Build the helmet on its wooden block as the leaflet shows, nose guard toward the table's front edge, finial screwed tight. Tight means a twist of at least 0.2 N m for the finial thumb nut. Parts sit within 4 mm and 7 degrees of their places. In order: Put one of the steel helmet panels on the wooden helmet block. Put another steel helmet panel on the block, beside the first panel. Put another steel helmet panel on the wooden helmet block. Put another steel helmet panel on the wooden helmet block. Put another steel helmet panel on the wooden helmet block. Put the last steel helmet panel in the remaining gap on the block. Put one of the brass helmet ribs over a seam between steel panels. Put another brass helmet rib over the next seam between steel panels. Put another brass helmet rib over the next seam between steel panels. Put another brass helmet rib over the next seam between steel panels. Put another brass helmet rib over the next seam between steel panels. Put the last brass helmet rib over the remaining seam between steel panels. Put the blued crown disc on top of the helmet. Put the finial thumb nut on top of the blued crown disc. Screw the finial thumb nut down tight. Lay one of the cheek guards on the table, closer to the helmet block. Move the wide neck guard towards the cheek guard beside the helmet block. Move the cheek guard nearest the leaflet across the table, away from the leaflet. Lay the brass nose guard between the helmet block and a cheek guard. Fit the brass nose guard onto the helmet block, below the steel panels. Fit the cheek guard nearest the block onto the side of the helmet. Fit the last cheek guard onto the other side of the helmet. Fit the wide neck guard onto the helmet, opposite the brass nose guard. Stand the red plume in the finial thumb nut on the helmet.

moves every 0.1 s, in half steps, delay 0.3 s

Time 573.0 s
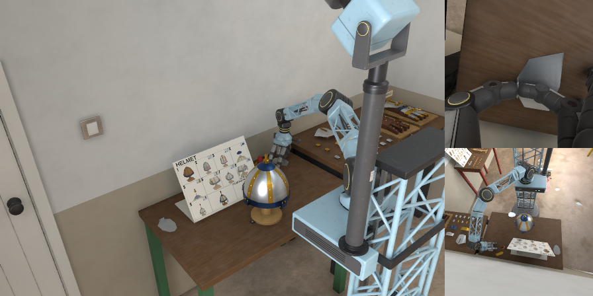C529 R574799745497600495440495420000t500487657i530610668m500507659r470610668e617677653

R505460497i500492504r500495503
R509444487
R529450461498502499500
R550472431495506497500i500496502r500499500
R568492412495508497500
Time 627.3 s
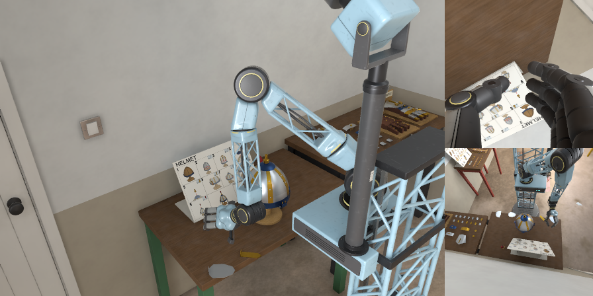C529 R476766573447559561416451475028t500472676i530523678m500523678r470524678e519612561

R516478500514544538500t500498502i500503501m500503501r500502501
R518476497516542537500
R518476499518540539500i500504501r500504501
R519476501519540541500
R520478499519540541500t500499500e468544457
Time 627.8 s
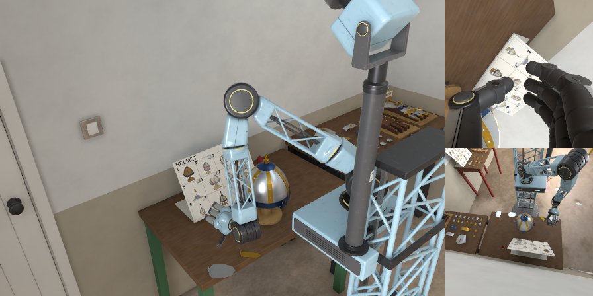C529 R481760574461537584431428500019t500478674i530521677m500520677r470521677e509623552

R522480498519538541500e474534430
R522484498521538540500e478526407
R520486499521538540500e482526399
R520492499521538540500e485528403
R518496499518536539500e488532414
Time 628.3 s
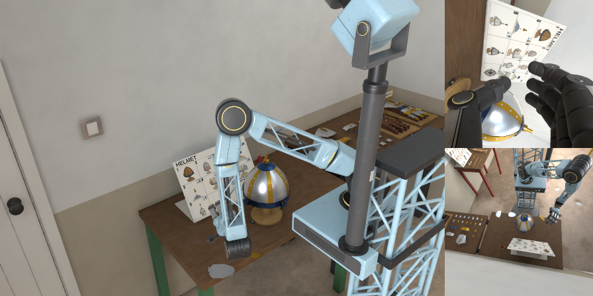C529 R487753575483513598462408505025t500475676i530523678m500523678r470523678e501633542

R514500498517532533500e489532449
R510504499512524524500e490528470
R507506502508516514500e494518470
R504502501504508507500e499508471
hold
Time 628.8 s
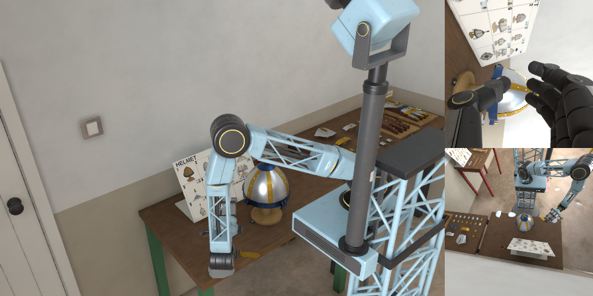C529 R492750574512495599494400495025t500475676i530523678m500523678r470523678e498639521

Re501500489
hold
R499500498
hold
B497500500
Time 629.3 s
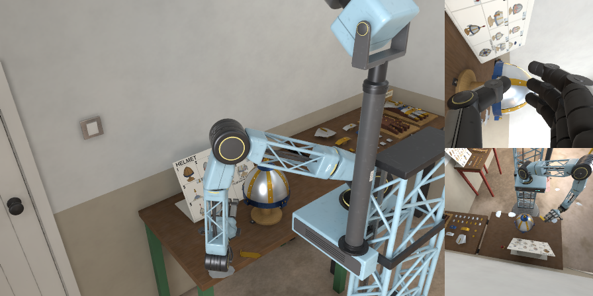C529 R493751575518493598499400493025t500475676i530523678m500523678r470523678e497641515

B486500500
B471500499
B456500499
B446500499
B440500498
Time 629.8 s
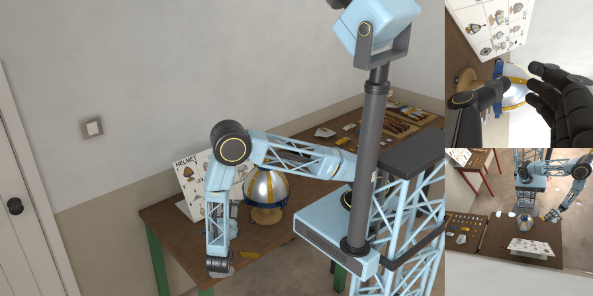C529 R494751572518493598499400493025t500475676i530523678m500523678r470523678e498641513

B438500498
B441500498
B449500499
B461500499
B476500499
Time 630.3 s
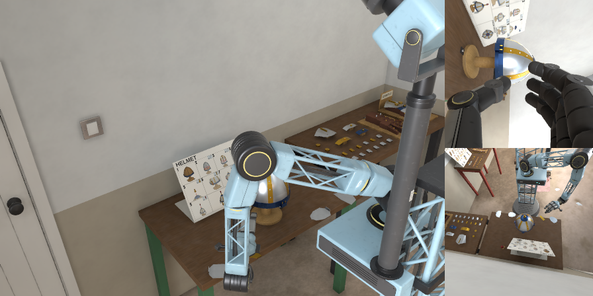C529 R511751549518493598499400493025t500475676i530523678m500523678r470523678e514641492

hold
hold
hold
hold
hold
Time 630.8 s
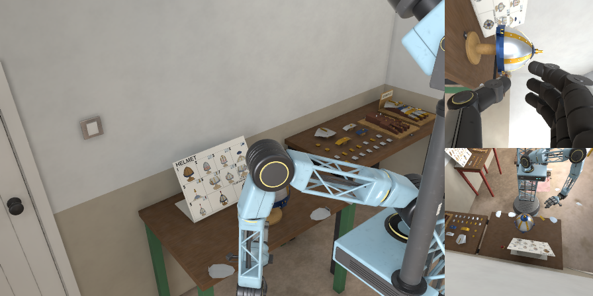C529 R520751538518493598499400493025t500475676i530523678m500523678r470523678e524641478

hold
hold
R500522500
R500548500
R498576501
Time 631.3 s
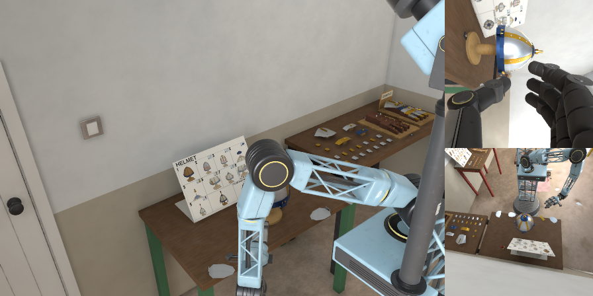C529 R520751538518493598499400493025t500475676i530523678m500523678r470523678e524641478

R498594501
R498606501
R498608499
R499604498
R500596500
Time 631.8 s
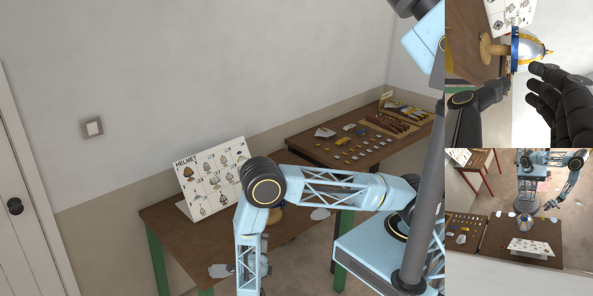C529 R519767538519492598499400493025t500475676i530523678m500523678r470523678e519655478

R501576502498498501500
R501552502
R502526499
R500510500
hold
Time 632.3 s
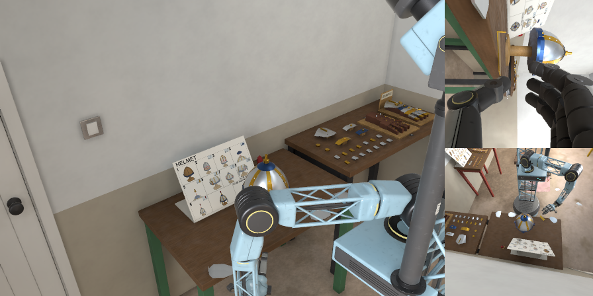C529 R519791538518492598498400492026t500475676i530523678m500523678r470523678e514680477

hold
hold
R501512512
R503524526502502499500
R505530536
R505524536
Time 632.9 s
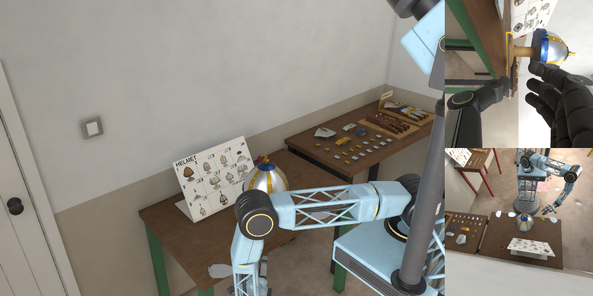C529 R519793538518493598499400493026t500475676i530523678m500523678r470523678e514683477

R509514533500500500500
R506504531
R506498530
R505496526e500494506
R505498517
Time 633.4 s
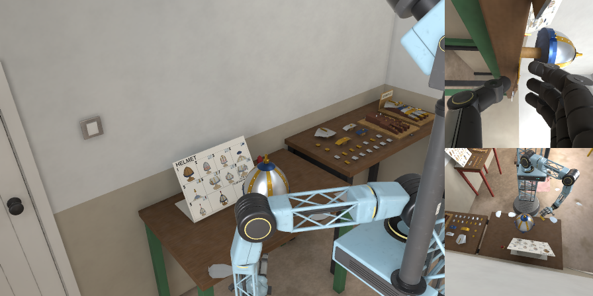C529 R520799547519492598498400492026t500475676i530523678m500523678r470523678e514689482

hold
hold
Rt500500501i500498500m500499500r500499500
Rt500503501i500495500m500495500r500495500
hold
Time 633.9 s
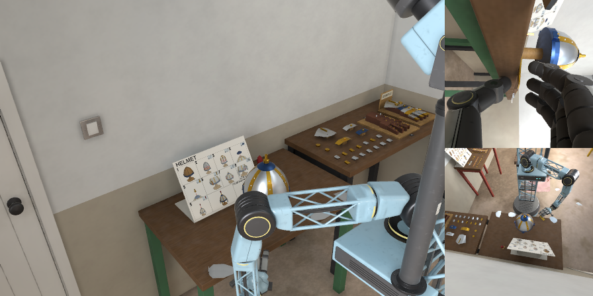C529 R521799550519492598498400492025t500475675i530523678m500523678r470523678e513689483

R499498504t500504500i500495500m500495500r500495500
Rt500505500i500495500m500495500r500495500
Rt500505500i500495500m500495500r500495500
Rt500505500i500495500m500495500r500495500
Rt500506500i500495500m500495500r500495500
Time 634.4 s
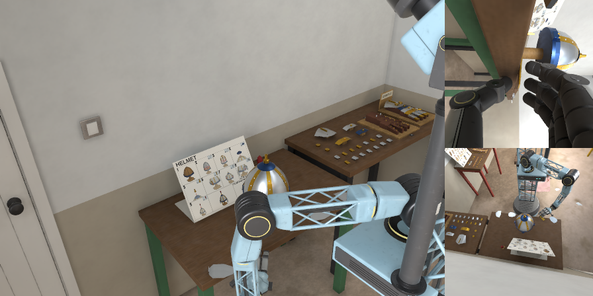C529 R521799550519492598498400493018t500477676i530518678m500518678r470518678e513688483

Rt500506500i500495500m500495500r500495500
Rt500506500i500495500m500495500r500495500
Rt500506499i500495500m500495500r500495500
Rt500507499i500499500r500496500
Rm500500499
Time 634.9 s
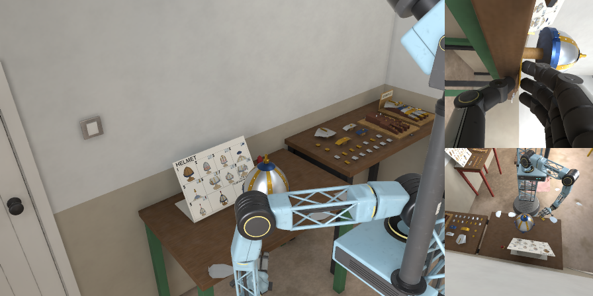C529 R521799550519492598498400493005t500482676i530511678m500511678r470511678e513688483

R497490503t500503499i500498499m500499499r500499500
R496480501t500503498i500495498m500496498r500499499
R495468497t500507497i500494498m500494498r500497498
R496462491t500509496i500494498m500493498r500496498
R497462488
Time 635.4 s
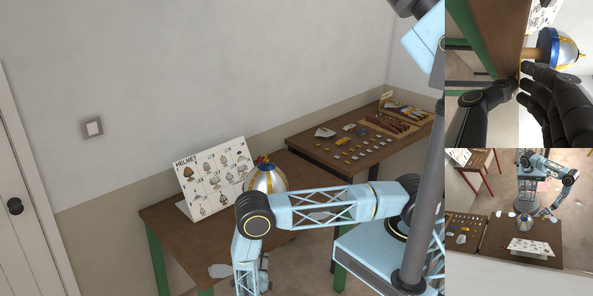C529 R521798550519492598498400492000t500487676i530509678m500510678r470507678e513688483

R499468488t500505498i500499500m500494498r500499500
R500482492t500503499i500501500r500501501
R499492496t500504498
hold
Rt500502499m500495498r500501500
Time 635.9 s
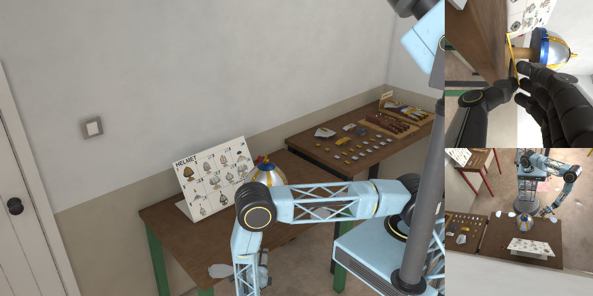C529 R520789548519492598498400492000t500488675i530504677m500510679r470503676e514680483

hold
hold
R501494502490502501500
R500488506478504502500
R502482514462506504500
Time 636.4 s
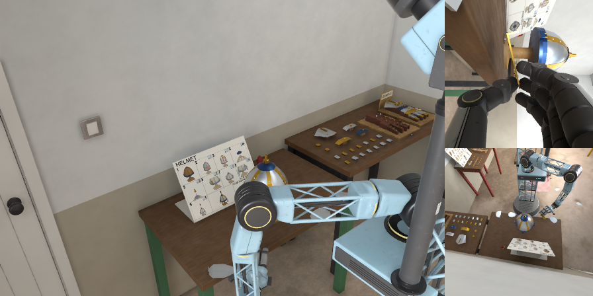C529 R520789548519492598498400492000t500487676i530505677m500509678r470505677e514679482

R507484519452506504500t500504498m500495498
R512484522445506504500t500505498i500499500m500494498r500499500
R516488523443506505500t500506498
R518492522441504505500t500507497i500498499m500493497r500498499
R523494523441502505500t500508497r500498499
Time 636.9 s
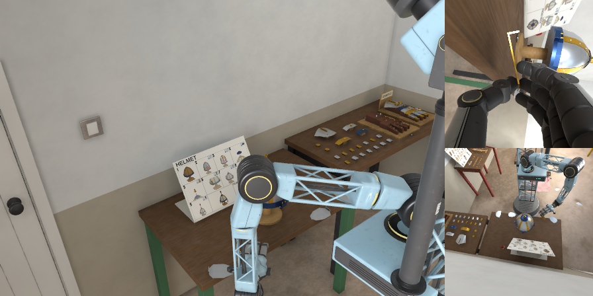C529 R521787551522520596500402520000t500487675i530505677m500509678r470505677e516662492

R527494524441500505500m500492497
R527494526442500507500
R527492524445498510500e590404590
R528492522447496512500i500498500e590412574
R527490518450492513500e594422575
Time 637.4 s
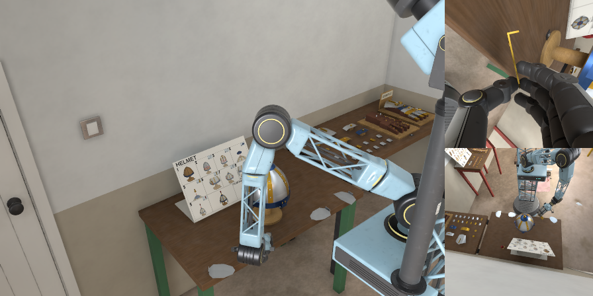C529 R527786556522564574504424564000t500488675i530504676m500509678r470503676e531632519

R528490520450492515500e598432584
R528490522453490517500
R530490521454490520500
R530492521456490522500
R535494522457488524500
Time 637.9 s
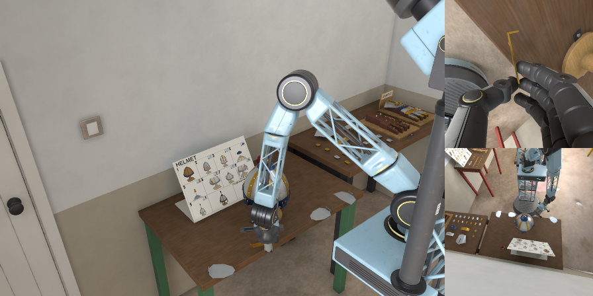C529 R533785560510591540506459591000t500488675i530503677m500509678r470503676e553612539

R535496522457486526500
R541500522458486530500e585496573
R542504524459486533500
R547506521460486537500e570524577
R547508521459488540500e565538582
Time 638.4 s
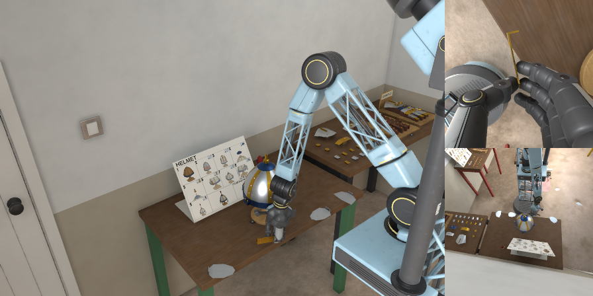C529 R541784564488599504500496600000t500488675i530503677m500509678r470503676e577603558

R545508521462490543500e558552586
R541506522465490546500e556566589
R537502523470492549500e572576595
R534500526472494553500i500497498m500491497r500499500e590586598
R528498530475498554500
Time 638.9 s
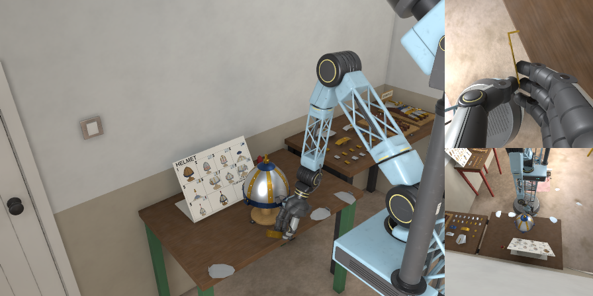C529 R551784568458586470485526595000t500488675i530504677m500509678r470503676e594609577

R523498533477500556500
R520498536482500556500
R518498539484502556500
R515500540486504555500
R513506540486506557500e588634553
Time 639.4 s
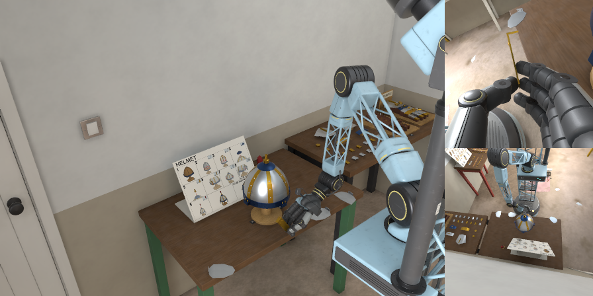C529 R558782574428551453466534588000t500488675i530503676m500509679r470502676e616630599

R509510541488506551500e566628540
R500512541490506542500e549612529
R489510536494504526500e525574516
R480508534t500506497i500499499e508542508
R482504525t500505498i500499500r500501500e499514502
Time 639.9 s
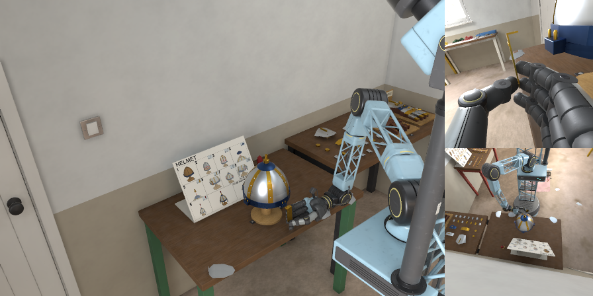C529 R560781585413508452455525586000t500488675i530503676m500509679r470502676e638659613

R491502513t500504499i500500501m500492497e496506501
Ri500499500
Rm500493497
Rt500505498
hold
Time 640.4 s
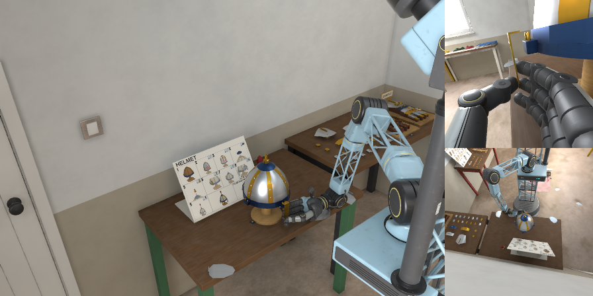C529 R557782591412500453454523586000t500488676i530504677m500509679r470503676e640669615

hold
R498498507
R496496518501498502500
R495496520501496502500
R492498517
R492500510
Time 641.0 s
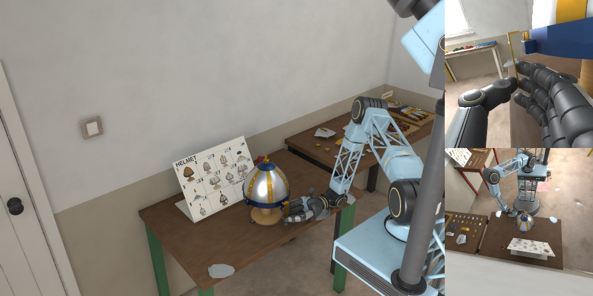C529 R557782592412500453454522586000t500488676i530503677m500509679r470503676e640669615

hold
hold
hold
hold
R500502500500502500500
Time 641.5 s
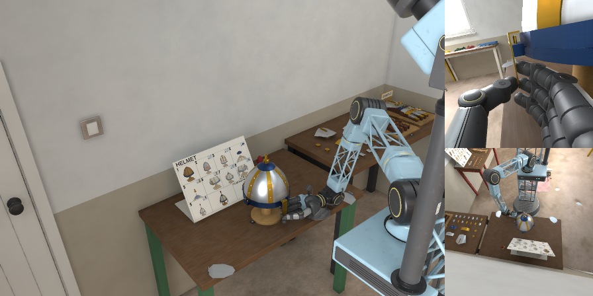C529 R556782595413500452453522585000t500488676i530503677m500509679r470503676e639669615

R500504500499504498500
R499506498
R500506500500502500500
R500506500
hold
hold
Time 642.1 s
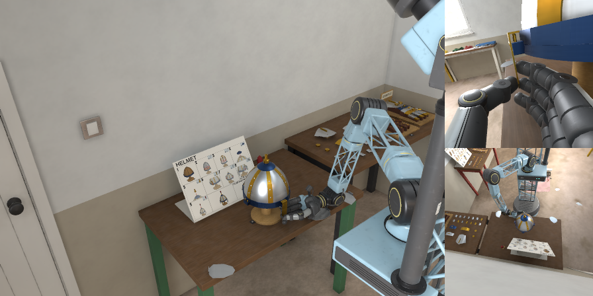C529 R556783595412500453454523586000t500488676i530503677m500509679r470503676e639670615

hold
R500506500
R500510500
R500508500
R500504500
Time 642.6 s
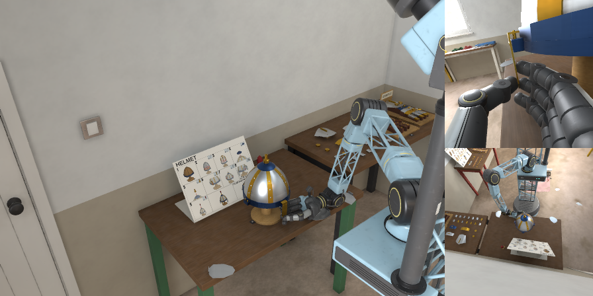C529 R556784595412500453455522586000t500488676i530503677m500509679r470503676e640671615

hold
R500500500
hold
hold
Rt500502499m500496498
Rt500499500i500499500m500499500
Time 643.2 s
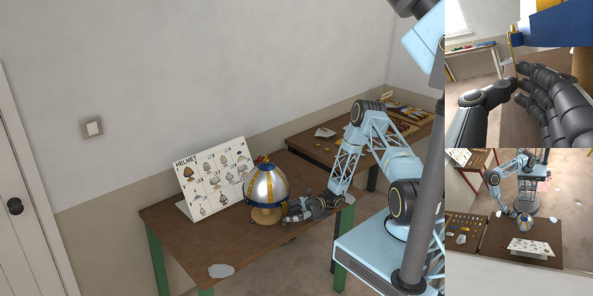C529 R556785595412500453455522586000t500488676i530503677m500509679r470503676e640672616

Ri500501500m500501500r500501500
hold
Rt500499500i500502500m500501500r500502500
Ri500502500m500501500r500502500
Rt500495499i500506500m500505499r500506500
Rt500492500i500512501m500509499r500512501
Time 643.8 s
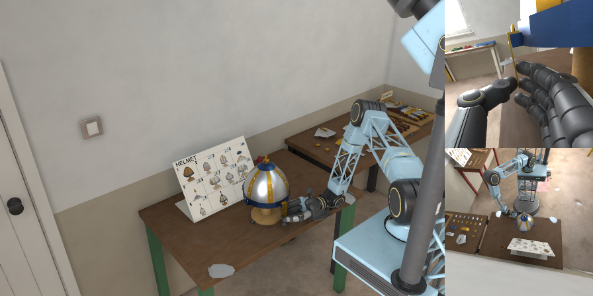C529 R556785595412500453455522586001t500486676i530504677m500510679r470503676e640672616

Rt500490500i500515501m500510499r500515502
Rt500493500r500512502
Rt500497500m500504500
Rr500503500
R507500504r500502500
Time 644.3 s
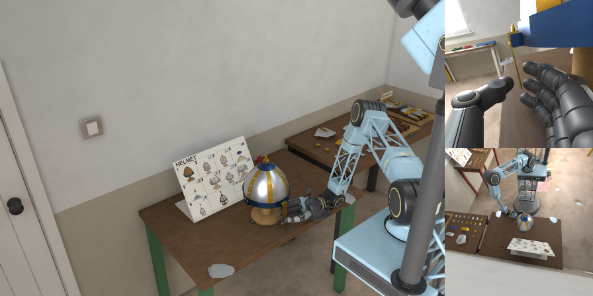C529 R556785595412500453455522586018t500478676i530517677m500519678r470516677e640672616

R521500515
R535500524
R542500526e518500499
R550494524496504499500e524494498
R559484520489512499500
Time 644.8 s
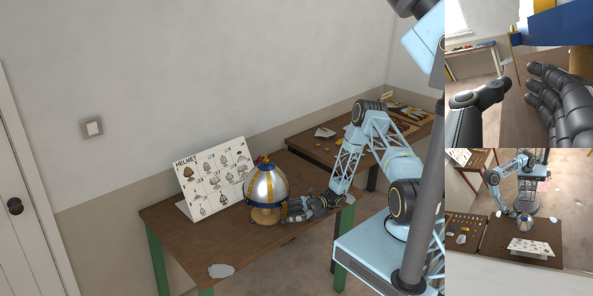C529 R558785597411500453455522586022t500476676i530521678m500521678r470521678e641672615

R562472509481522499500t500498500i500503500m500502500r500502500
R559462495471532501500
R550460485465538501500
R547466483463542501500
R544476486462540504500e575502487
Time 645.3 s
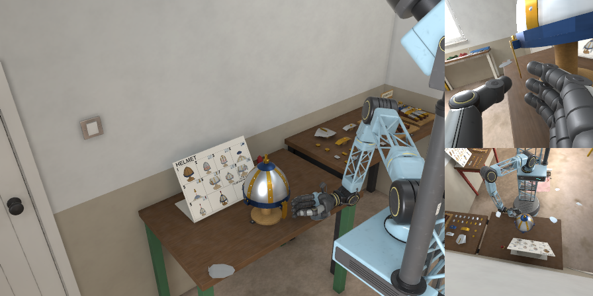C529 R572781601407497464465531588023t500476676i530522678m500522678r470522678e650670615

R543484491460540506500e569516486
R542492493460538506500
R542498495460538506500
R540502496461538508500
R539510498461538510500
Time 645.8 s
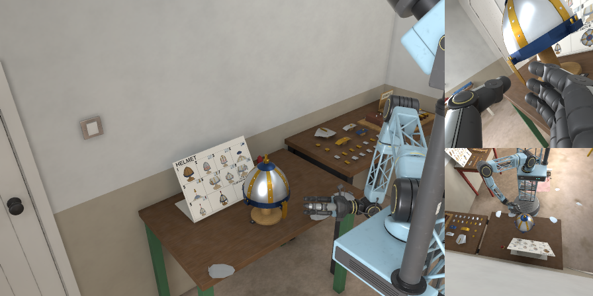C529 R584774599401489502495560580026t500474676i530524678m500523678r470523678e670668611

R538518496461538510500
R539522498461538510500
R538526496460538513500
R539530498460536515500
R540532496462536514500
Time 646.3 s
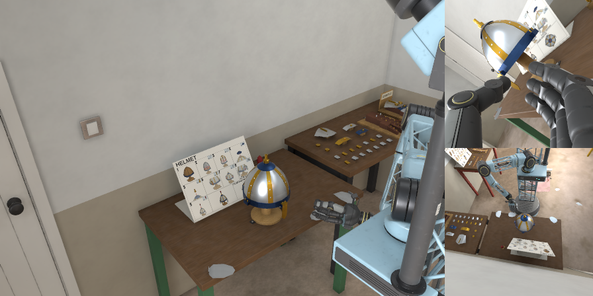C529 R594776599408489539512584553026t500474676i530524678m500523678r470523678e687677606

R541534498462536514500e550560470
R540536496462536514500e548558469
R538536496464536514500e545556467
R534530495468530512500
R526522495476522510500
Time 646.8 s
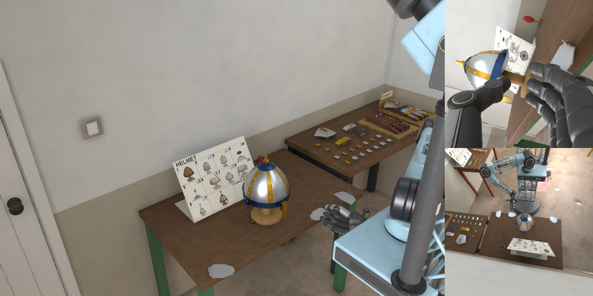C529 R605785599427497568512598517026t500474676i530524678m500523678r470523678e703691599

R515514496486514508500
R506506498495508503500
R502502499
hold
hold
